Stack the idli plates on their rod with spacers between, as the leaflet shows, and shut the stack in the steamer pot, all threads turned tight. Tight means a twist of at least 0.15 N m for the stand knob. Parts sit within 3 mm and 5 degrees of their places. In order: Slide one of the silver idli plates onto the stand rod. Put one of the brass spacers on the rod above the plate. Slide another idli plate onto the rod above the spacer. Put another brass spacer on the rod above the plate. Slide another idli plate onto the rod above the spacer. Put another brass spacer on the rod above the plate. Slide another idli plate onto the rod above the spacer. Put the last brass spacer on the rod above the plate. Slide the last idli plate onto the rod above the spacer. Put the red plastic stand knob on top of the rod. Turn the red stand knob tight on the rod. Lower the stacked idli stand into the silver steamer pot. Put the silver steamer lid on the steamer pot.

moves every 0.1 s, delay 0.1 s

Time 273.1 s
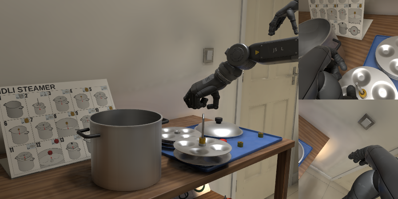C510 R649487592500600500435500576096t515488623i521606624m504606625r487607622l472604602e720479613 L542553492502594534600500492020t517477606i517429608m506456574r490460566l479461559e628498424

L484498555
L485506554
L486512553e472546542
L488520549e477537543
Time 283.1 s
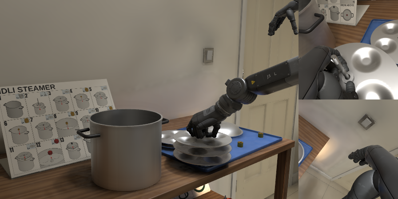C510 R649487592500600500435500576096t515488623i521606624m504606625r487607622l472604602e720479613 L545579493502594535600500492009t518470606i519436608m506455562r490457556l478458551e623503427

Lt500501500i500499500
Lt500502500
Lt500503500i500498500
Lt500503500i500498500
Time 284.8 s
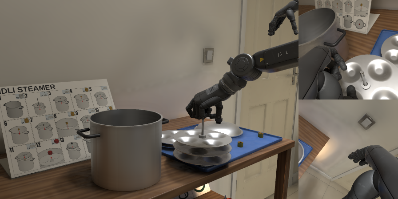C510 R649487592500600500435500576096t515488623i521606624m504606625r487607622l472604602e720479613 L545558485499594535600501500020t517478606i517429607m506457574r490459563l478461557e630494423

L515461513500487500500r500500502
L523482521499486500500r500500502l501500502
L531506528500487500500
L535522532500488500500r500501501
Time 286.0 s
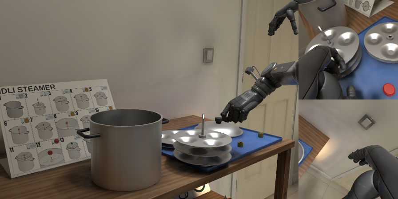C510 R649487592500600500435500576096t515488623i521606624m504606625r487607622l472604602e720479613 L578573517484594531589500545020t517478606i517429607m506457574r490460566l479461560e616515434

L534534530500490500500e491565541
L531529527500491500500
L523521520499494500500
L515514512499496500500
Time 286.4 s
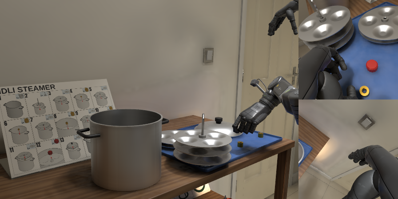C510 R649487593500600500435500576096t515488623i521606624m504606625r487607622l472604602e720479613 L590586528481594529583500556020t517478606i517429607m506457574r490460566l479461560e611541450

L507506506500498500500
hold
hold
hold
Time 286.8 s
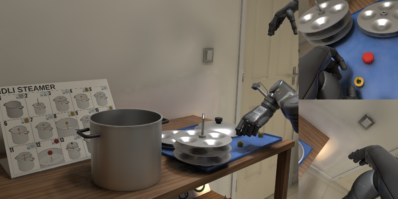C510 R648487593500600500435500576096t515488623i521606624m504606625r487607622l472604602e720479613 L593589531480594528581500558020t517478606i517429607m506457574r490460566l479461560e612548455

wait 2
L500503502
L499508504
L497515507
L496519508
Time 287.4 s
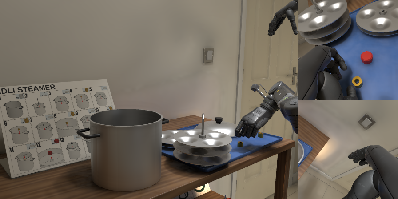C510 R649487593500600500435500576096t515488623i521606624m504606625r487607622l472604602e720479613 L592591532480594528582500558020t517478606i517429607m506457574r490460566l479461560e612548456

L496520507
L498517505
L500512502
L501509501
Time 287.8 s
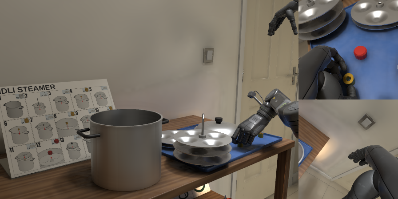C510 R648487593500600500435500576096t515488623i521606624m504606625r487607622l472604602e720479613 L590598534480594528582500558020t517478606i517429607m506457574r490460566l479461560e613552458

hold
hold
L501499500
Lt500494500i500505500
Lt500489500i501510500
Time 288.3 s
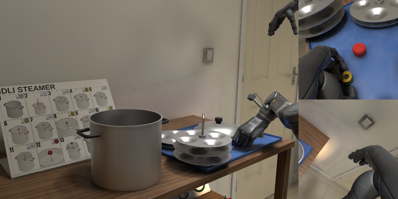C510 R649487593500600500435500576096t515488623i521606624m504606625r487607622l472604602e720479613 L590601534480594528582500558020t517478606i517429607m506457574r490460566l479461560e613553458

Lt500498500i500502500l500500499
Li500501500
Li500502499
Lt500497498i501507498m500500498r500499498l500500498
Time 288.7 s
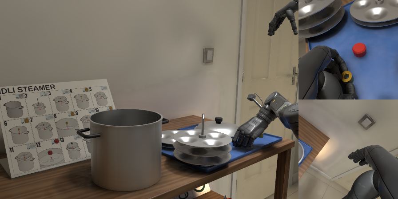C510 R649487593500600500435500576096t515488623i521606624m504606625r487607622l472604602e720479613 L590601534480594528582500558013t517474606i517434607m506457574r490460566l479461559e613553458

Lt501492497i502510496m500500497r500500497l500500497
Lt501491497i502510496m500500497r500500497l501500497
Lt501491498m500500497r500500497l501499497
Lt500491497i501509497m500500497r500500497
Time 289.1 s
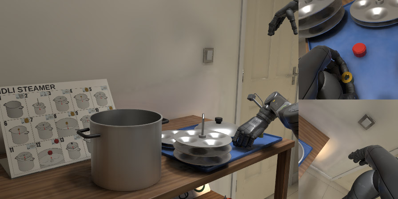C510 R648487593500600500435500576096t515488623i521606624m504606625r487607622l472604602e720479613 L590601534480594528582500558009t518472606i518439607m506457571r490460563l479461556e613553458

L501495500t500491496i501510496m500500497r500500497l500500498
L501490500m500500497r500500497l500500498
L498482497i502511495m500500497l500500498
L493474492
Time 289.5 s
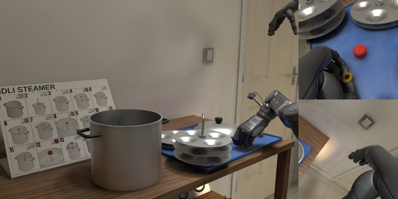C510 R648487593500600500435500576096t515488623i521606624m504606625r487607622l472604602e720479613 L590598534480594528582500558008t518470607i518438608m506457567r490460559l479460553e613553458

L485468484m500499497r500499498l500499499e493472482
L478463476
L473461470
L471458469i502511494m500499499r499499499l500499499
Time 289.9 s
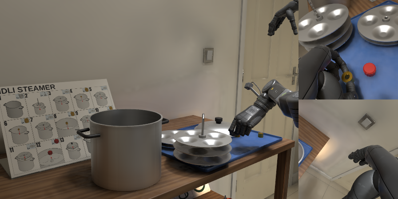C510 R648487593500600500435500576096t515488623i521606624m504606625r487607622l472604602e720479613 L583586527480594528582500558008t518470607i518438608m506456563r491459557l479459552e611543452

L471459469
L470458469
L471459468t499492496r500498499
L470459468
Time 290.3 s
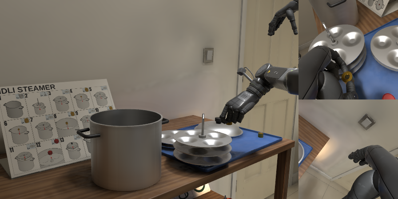C510 R649487593500600500435500576096t515488623i521606624m504606625r487607622l472604602e720479613 L571570514480594528582500558009t518470607i518438608m506455563r490458556l478458551e613525439

L469462467
L467466465
L466473464
L466481464
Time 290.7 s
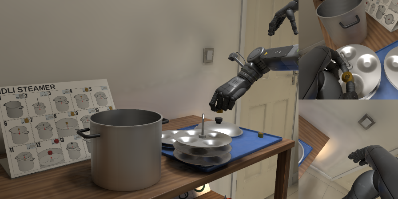C510 R649487593500600500435500576096t515488623i521606624m504606625r487607622l472604602e720479613 L559557500480594528582500558009t518470607i518438608m506455563r490457556l478458551e619506430

L472489470
L480494478
L489497488
L496499495
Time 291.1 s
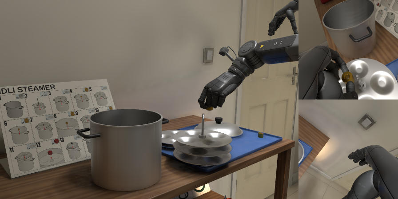C510 R649487592500600500435500576096t515488623i521606624m504606625r487607622l472604602e720479613 L549553489481594528582500558009t518470607i518438608m506455563r490457556l478458551e625497427

hold
hold
hold
L497501506
L494503510
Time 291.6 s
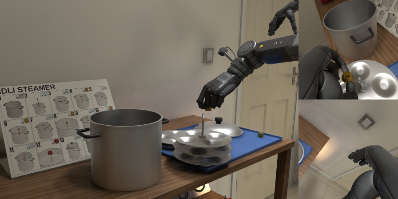C510 R649487593500600500435500576096t515488623i521606624m504606625r487607622l472604602e720479613 L548553489480594528582500558009t518470607i518438608m506455563r490457556l478458551e625496427

L493507512
L494510509
L497510506
L500509502
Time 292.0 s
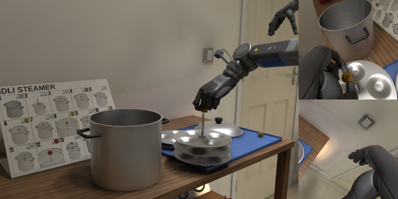C510 R648487593500600500435500576096t515488623i521606624m504606625r487607622l472604602e720479613 L545556492480594528582500558009t518470607i518438608m506455563r490457556l478458551e621502429

L502512500
L502517500
L501525501
L501530501t498492496i502512494
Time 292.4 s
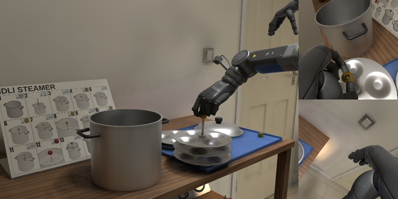C510 R649487593500600500435500576096t515488623i521606624m504606625r487607622l472604602e720479613 L545561493480594528582500558009t518470607i518438608m506455563r490457556l478458551e620504430

L501530501
L501525500
L501517500
L502510500
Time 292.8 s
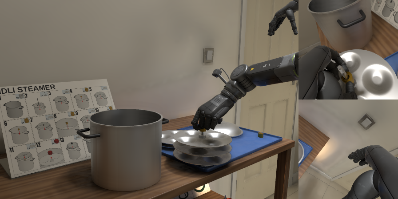C510 R648487593500600500435500576096t515488623i521606624m504606625r487607622l472604602e720479613 L545573493480594528582500558009t517470607i518438608m506455563r490457556l478458551e619507431

L501504500
hold
hold
hold
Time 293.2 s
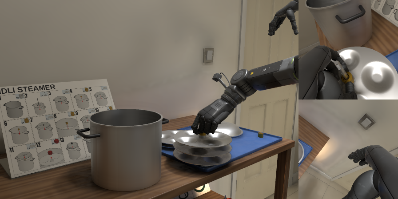C510 R649487593500600500435500576096t515488623i521606624m504606625r487607622l472604602e720479613 L545575493480594528582500558009t517470607i518438608m506455563r490457556l478458551e618508431

L500499500500500500500
hold
hold
hold
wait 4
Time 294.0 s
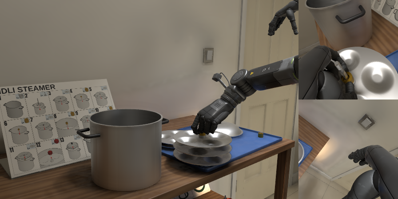C510 R649487593500600500435500576096t515488623i521606624m504606625r487607622l472604602e720479613 L544575493480594528582500558009t517470607i518438608m506455563r490457556l478458551e618508431

hold
Lt500494497i502509495
Lt500498499i501503499
Lt500501500i500499500
Lt500502500
Lt499502500i499498500
Lt499503500i499497500
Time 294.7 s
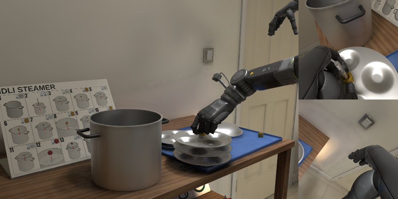C510 R649487593500600500435500576096t515488623i521606624m504606625r487607622l472604602e720479613 L544576493480594528582500558011t517472607i518437608m506455563r490457556l478458551e618508431

Lt499504500i499496500
hold
Lt501500500i500498500m500501505r500501502l500501501
Lm500501506r500502506l501502505
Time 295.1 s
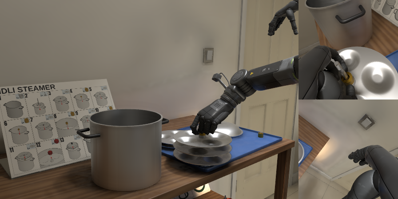C510 R649487593500600500435500576096t515488623i521606624m504606625r487607622l472604602e720479613 L544576493480594528582500558017t516476607i517433608m506455563r490457556l478458551e618508431

L502498500t501501499i500497499m500500506r500502504l500501504
L504496497t500503499i499496499m500500506r500503504l500501503
L507492493m500501505r500502504l501502503
L511482488m500501504
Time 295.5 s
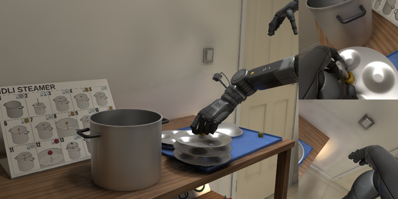C510 R648487593500600500435500576096t515488623i521606624m504606625r487607622l472604602e720479613 L545575492480594528582500558019t517477606i517429607m506456571r490460562l478460556e619507431

L512471486l501501502
L510459489r500499502
L505452496l500499501
L499454509
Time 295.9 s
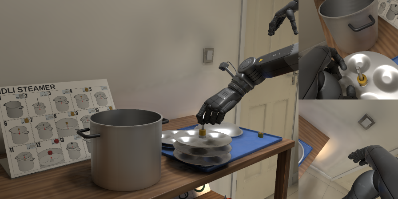C510 R649487592500600500435500576096t515488623i521606624m504606625r487607622l472604602e720479613 L549563487479594528581501558020t517478606i517428607m506457574r490460565l479462558e624497428

L493461523l500499501
L489477536
L486490542
L485500546e465592545
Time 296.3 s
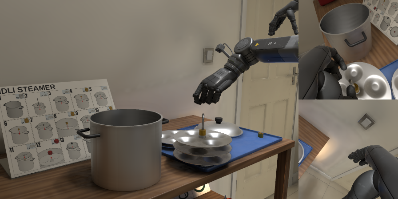C510 R649487592500600500435500576096t515488623i521606624m504606625r487607622l472604602e720479613 L546550497480594528582500558020t517478606i517428607m506457574r490460566l479461559e621502430

L484504549e470583558
L485508552
L486514553
L488524548
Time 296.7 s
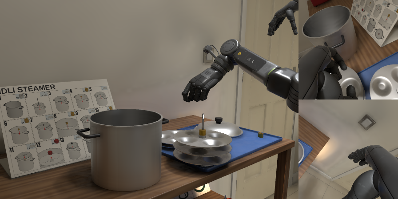C510 R648487593500600500435500576096t515488623i521606624m504606625r487607622l472604602e720479613 L539553515481594528582499558020t517478606i517428607m506457574r490460566l479461559e609532449

L489532542
L490540534
L491545529
L493546524
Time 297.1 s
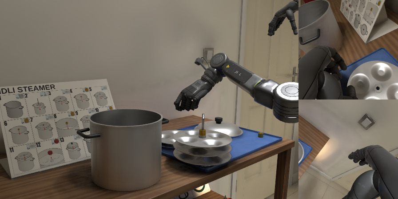C510 R648487593500600500435500576096t515488623i521606624m504606625r487607622l472604602e720479613 L534566531481594528582500558020t517478606i517428607m506457574r490460566l479461559e606542467

L495542520500500500500
L497533516
L498522511e502506510
L499511505500500501500
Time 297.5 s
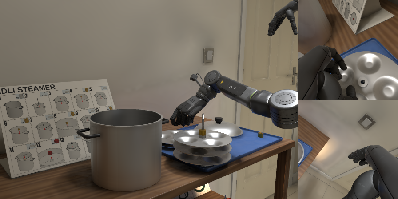C510 R648487593500600500435500576096t515488623i521606624m504606625r487607622l472604602e720479613 L531582539481594528582499558020t517478606i517428607m506457574r490460566l479461559e607549475

hold
hold
L502499500
hold
hold
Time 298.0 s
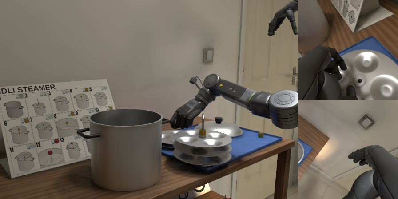C510 R648487593500600500435500576096t515488623i521606624m504606625r487607622l472604602e720479613 L531584539480594528582500558020t517478606i517428607m506457574r490460566l479461559e607550477

hold
L501498499
L501497499
hold
hold
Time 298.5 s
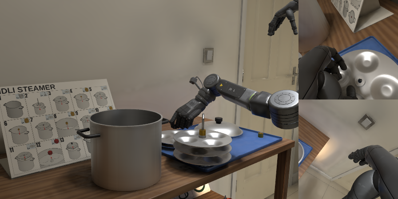C510 R648487593500600500435500576096t515488623i521606624m504606625r487607622l472604602e720479613 L531584539480594528582500558020t517478606i517428607m506457574r490460566l479461559e607550476

hold
L500502502500499500500
L499507504500497500500
L497514508500495500500
L495519509500494500500
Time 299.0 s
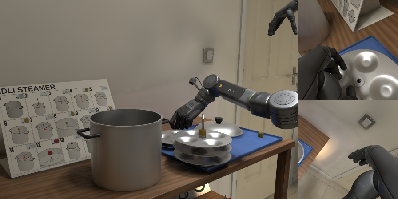C510 R648487593500600500435500576096t515488623i521606624m504606625r487607622l472604602e720479613 L530585540480594528581500559020t517478606i517428607m506457574r490460566l479461559e607550478

L496519509500495501500
L498516505500497501500
L500511502
L501509500500499500500
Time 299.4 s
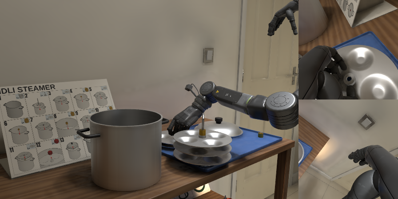C510 R648487593500600500435500576096t515488623i521606624m504606625r487607622l472604602e720479613 L528593543478594526577500564020t517478606i517428607m506457574r490460566l479461559e608553485

hold
hold
L501502500t500500501i500500501
Lt500498501i500502501
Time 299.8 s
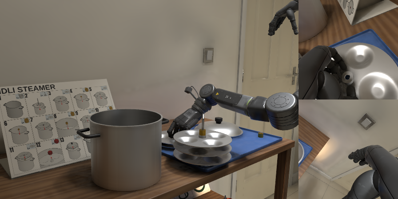C510 R649487593500600500435500576096t515488623i521606624m504606625r487607622l472604602e720479613 L528595543478594526576500565020t517478606i517428607m506457574r490460566l479461559e609553486

Lt501492501i501508501
Lt500488500i501512500
Lt500490500i500505500
Lt499498501i500500499
